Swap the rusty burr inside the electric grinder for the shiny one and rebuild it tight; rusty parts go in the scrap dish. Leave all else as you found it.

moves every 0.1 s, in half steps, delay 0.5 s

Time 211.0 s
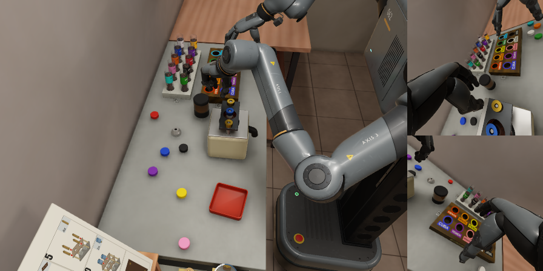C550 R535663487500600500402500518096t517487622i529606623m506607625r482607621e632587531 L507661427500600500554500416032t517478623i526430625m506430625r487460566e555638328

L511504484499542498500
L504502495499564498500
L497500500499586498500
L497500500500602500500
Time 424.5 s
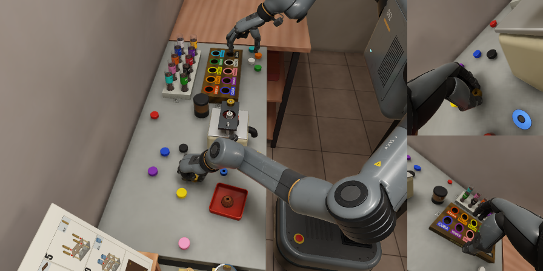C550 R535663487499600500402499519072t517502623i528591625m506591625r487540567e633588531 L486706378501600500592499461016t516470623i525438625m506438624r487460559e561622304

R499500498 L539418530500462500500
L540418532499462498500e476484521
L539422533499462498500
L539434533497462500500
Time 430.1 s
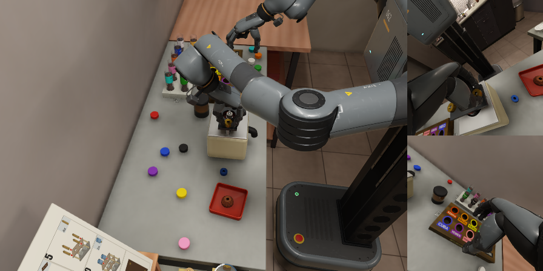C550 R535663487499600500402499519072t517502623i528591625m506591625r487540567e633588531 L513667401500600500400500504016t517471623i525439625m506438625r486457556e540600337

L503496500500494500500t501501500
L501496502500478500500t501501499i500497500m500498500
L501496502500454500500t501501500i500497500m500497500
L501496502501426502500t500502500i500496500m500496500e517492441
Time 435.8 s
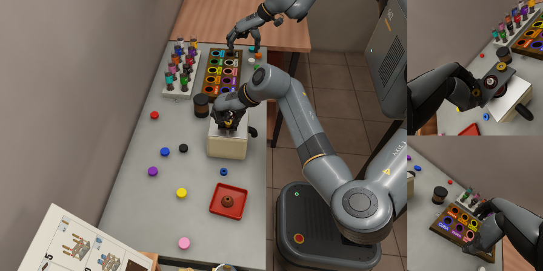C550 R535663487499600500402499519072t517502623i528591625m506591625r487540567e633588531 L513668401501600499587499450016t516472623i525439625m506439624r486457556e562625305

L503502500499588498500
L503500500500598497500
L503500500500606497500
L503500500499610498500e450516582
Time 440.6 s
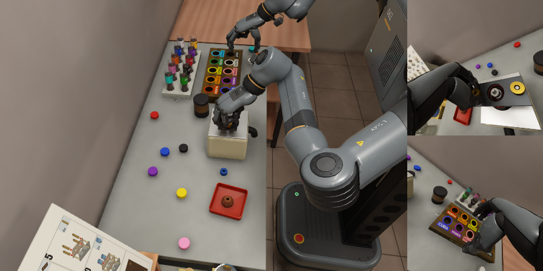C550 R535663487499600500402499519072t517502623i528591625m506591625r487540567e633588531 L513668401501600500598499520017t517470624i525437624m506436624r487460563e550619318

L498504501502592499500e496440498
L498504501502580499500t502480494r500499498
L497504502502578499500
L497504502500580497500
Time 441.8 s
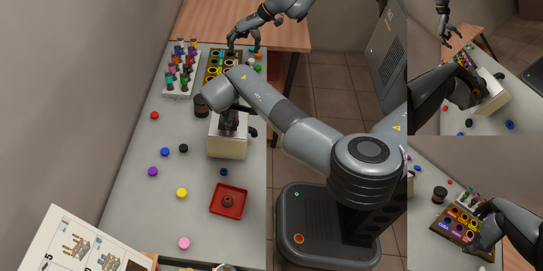C550 R535663487499600500402499519072t517502623i528591625m506591625r487540567e633588531 L514668400499600499467499406016t516470624i525437624m506437624r487458556e553597308

L502500503499572498500t500501500i500500499m500500499r500501500e484500558
L504498502500546500500t499501500i500499500m500499500r500501500
L503496500t499501500i500498500m500498500
L501496502500488500500t499501499i500498500m500497500
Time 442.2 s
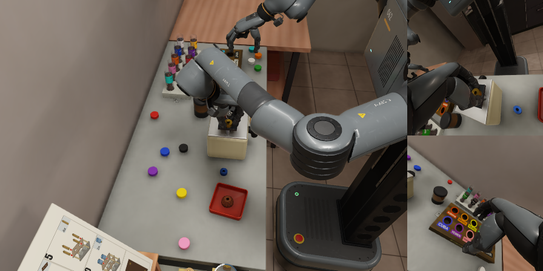C550 R535663487499600500402499519072t517502623i528591625m506591625r487540567e633588531 L513668400499600500408499460016t516470624i525437624m506437624r487458556e544603325

R499500498 L502496503500462500500t499502499i500497500m500496500
L503496500500434500500i500499500m500498500
L503496500500410500500t499502500e520488431
L502496499500396500500
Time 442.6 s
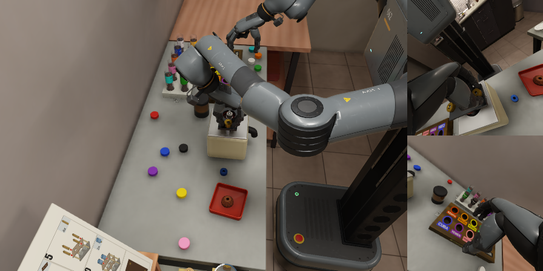C550 R535663487499600500402499519072t517502623i528591625m506591625r487540567e633588531 L514668401499600500400499504020t517472624i525436624m506436624r487458556e540603337

L500494500501392502500t500500501
L501496502501390502500t501500500i500499500r500501503e545474414
L501498502501392502500t501499500r500501505
L501498502501400502500r500501505
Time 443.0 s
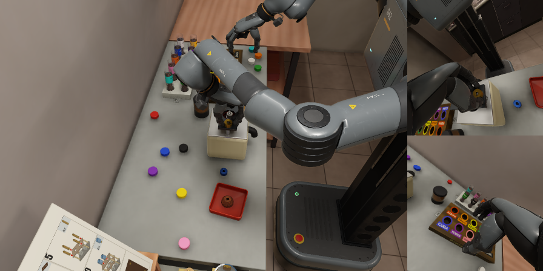C550 R535663487499600500402499519072t517502623i528591625m506591625r487540567e633588531 L514667401499600499405499468025t516475623i525434624m506432624r487458556e541603331

R501500502 L500500503503412500500t500499500r500501506
L498500501501420502500r500500506
L498500501501424502500
L501498502501426502500
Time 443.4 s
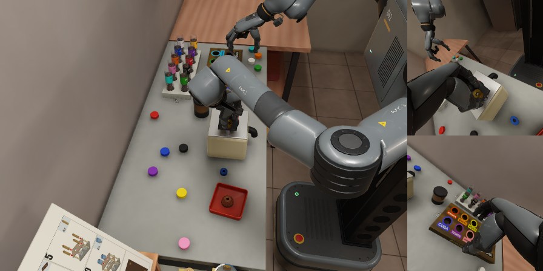C550 R535663487499600500402499519072t517502623i528591625m506591625r487540567e633588531 L514666401500600498457498410026t516475624i525434624m506433624r487459558e549599314

L502500503501424502500
L501500502501418502500
L498500501501410502500
L498498501500402503500
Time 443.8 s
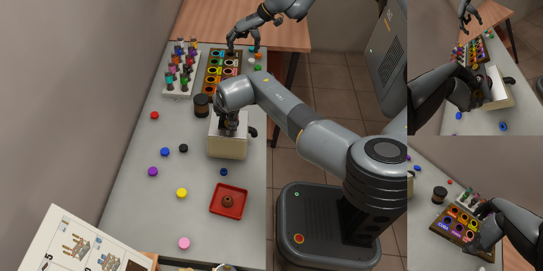C550 R535663487499600500402499519072t517502623i528591625m506591625r487540567e633588531 L513666401501600498520498402025t517474624i525433624m506433624r487460565e556593303

L498498501500394503500
L497500500500390503500
L497502500500392503500e453544577
L500504500498408501500
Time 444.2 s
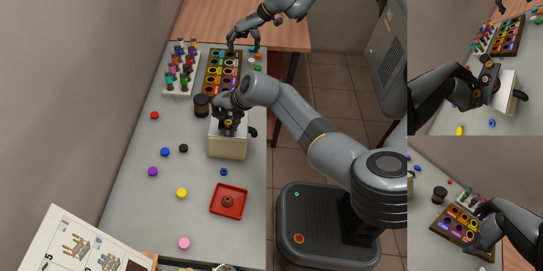C550 R535663487499600500402499519072t517502623i528591625m506591625r487540567e633588531 L514666401502600499571498430025t517474624i525433624m506433624r487459567e559597300

L500504500497430500500t500498499m500501500
L500506497497454500500t500494499i500503500m500505500
L500508497497474500500t500495500
L500508497498488501500t500501500i500503500m500505500
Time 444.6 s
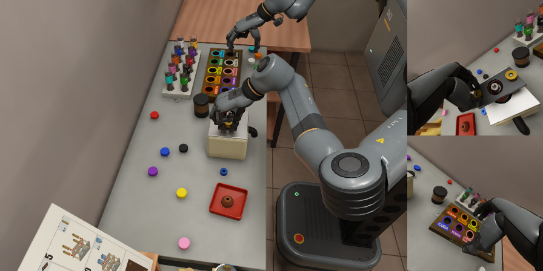C550 R535663487499600500402499519072t517502623i528591625m506591625r487540567e633588531 L513666401501600501600499501025t517474624i525433624m506433624r487459567e553608309

L499506498500496500500i500503500m500500501
R499500498 Li500503501m500499500
Li500504500
Li500505500
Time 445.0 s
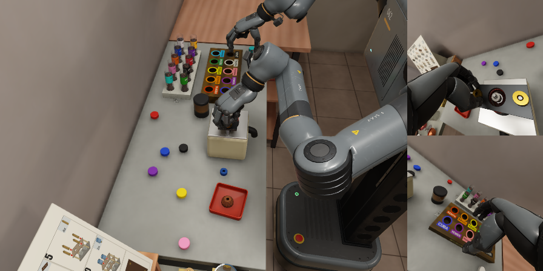C550 R535663487499600500402499519072t517502623i528591625m506591625r487540567e633588531 L513667401500600501589500546021t517473623i525434624m506435624r487459567e547615321

L503500500499516498500t501495499i500502499m500503499
L501500502499540498500t501488497i500505498m500506498r500500498e508476468
L501502502500568500500t502481495i499508497m500509497r500500497
L501502502502594499500i499509497m500508497
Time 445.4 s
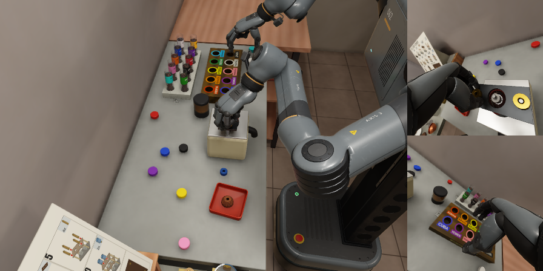C550 R535663487499600500402499519072t517502623i528591625m506591625r487540567e633588531 L513668401500600501587500549021t516475623i525437625m506437625r487459567e547616323

L503500500502606499500r500500497e546454419
R500500500 L503500500502610499500m500508497r500500497
L501502502502608499500i499509497
L503502500500608497500t500483495r500500497e524442469
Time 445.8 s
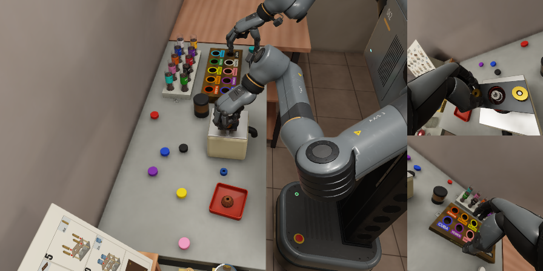C550 R535663487499600500402499519072t517502623i528591625m506591625r487540567e632588531 L513668401501600500595499530018t517473623i525439624m506438624r487459566e548614320

L502502499500598497500
L500502500502582499500
L502502499502572499500r500499497
R500500500 L499502498500572500500
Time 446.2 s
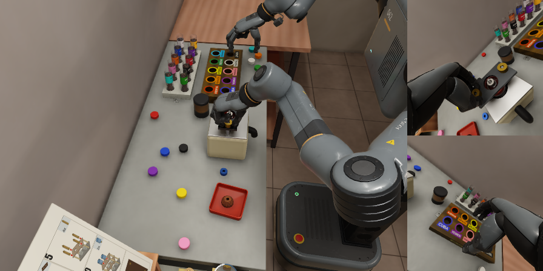C550 R535663487499600500402499519072t517502623i528591625m506591625r487540567e633588531 L513668401501600499589499454016t517472623i525439624m506438624r487459562e556605305

L499502498499572498500
L500500500499572498500e477530526
R497500500 L500500500499580498500r500499499
L499500498502594499500
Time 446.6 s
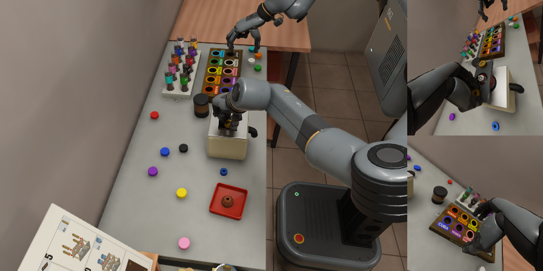C550 R535663487499600500402499519072t517502623i528591625m506591625r487540567e632588531 L514668401500600499540499409016t517472623i525439624m506438624r487459559e558594301

L500500500500606497500
R501502502 L500498500499610498500
L498498501499612498500e457520592
L498498501498612501500e461502596
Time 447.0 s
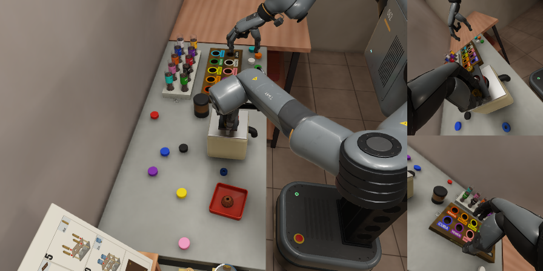C550 R535664487499600500402499519072t517502623i528591625m506591625r487540567e633588531 L514668401500600499489499401016t517472623i525440624m506439624r487458557e555593306

L498496501498602501500t501490498i500504499m500505498
L500496503497580500500t500499500i500501500m500501500e482498565
L500496503497554500500t500501500i500499500m500499500
L498494501498526501500t499501500i500499500m500498500
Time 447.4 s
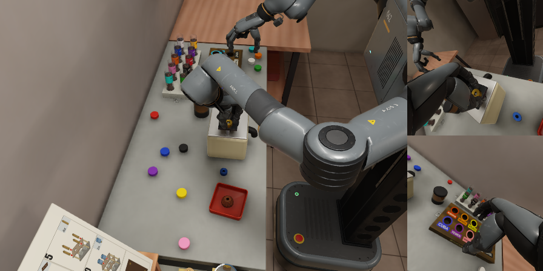C550 R535663487499600500402499519072t517502623i528591625m506591625r487540567e633588531 L514668401500600500422500437016t517472623i525440624m506438624r486457556e546602318

L500492500498498501500t499502500i500499500m500497500
L500494500498470501500i500499500
L502496499498442501500t499502499i500499499e509494460
L502498499500414500500t500500499
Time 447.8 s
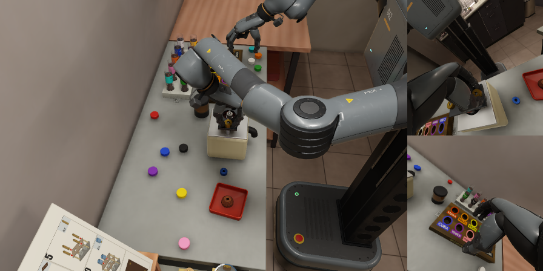C550 R535663487499600500402499519072t517502623i528591625m506591625r487540567e633588531 L514668401500600500400500499019t518473624i525438625m506438625r486457556e540602335

L500498497500396500500t500499500i500498500m500498500r500501502e527484418
L502496499500392500500i500497501r500501505
L501494502501392502500m500498500r500503506
L501498502501390502500t500499500i500498500r500502506
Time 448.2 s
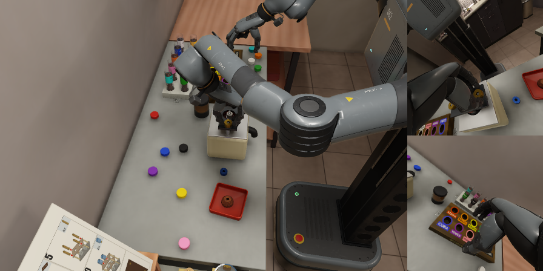C550 R535663487499600500402499519072t517502623i528591625m506591625r487540567e633588531 L514667401499600500401499490023t517475624i525436625m506435625r486457556e540602336

L500502500501396502500m500499500r500501505e545462434
L500500500501410502500r500500504
L498500501501420502500
L500500503501424502500
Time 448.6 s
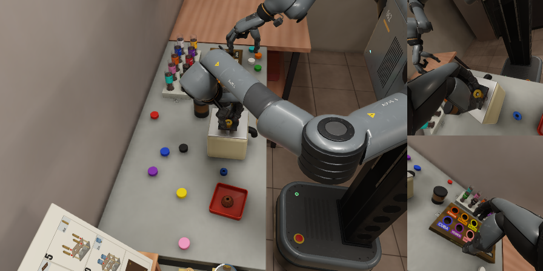C550 R535663487499600500402499519072t517502623i528591625m506591625r487540567e633588531 L514666401500600499434499425024t517475623i525434625m506434625r487459559e545599320

L501500502501428502500e522508476
L502500503501430502500
L501500502501424502500r500500501
L498498501501414502500
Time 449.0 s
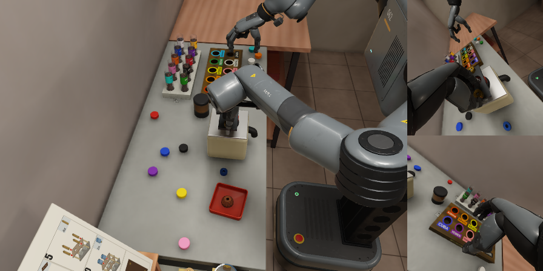C550 R535663487499600500402499519072t517502623i528591625m506591625r487540567e633588531 L513666401500600499501499400025t517474623i525433625m506433625r487460565e554592306

L498498501501404502500
L497500500500398503500e472542532
L497500500500394503500
L497502500498392501500e451542571
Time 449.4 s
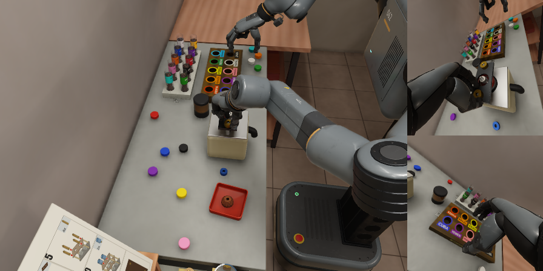C550 R535663487499600500402499519072t517502623i528591625m506591625r487540567e633588531 L513666401501600499552499415025t517474623i525433625m506432625r487460566e559592301

L500502500498398501500
L500502500498418501500e464528568
L502506499497442500500t500497500i500504500m500504500
L502508499497464500500t500496500i500505500m500505500
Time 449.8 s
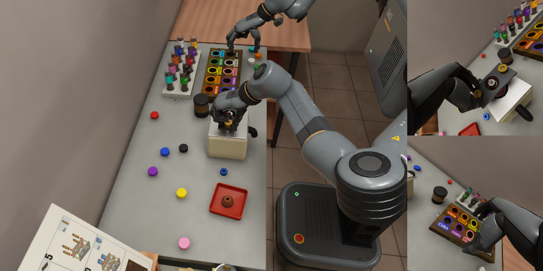C550 R535663487499600500402499519072t517502623i528591625m506591625r487540567e633588531 L513666401501600500596499471025t517474623i525433625m506432625r487460567e556601304

L502508499498482501500t500496500m500505500
L499506498500494500500t500501500i500505500m500505500
Lt501498500i500501500m500501500
Lt501490498i500503499m500503498r500499498
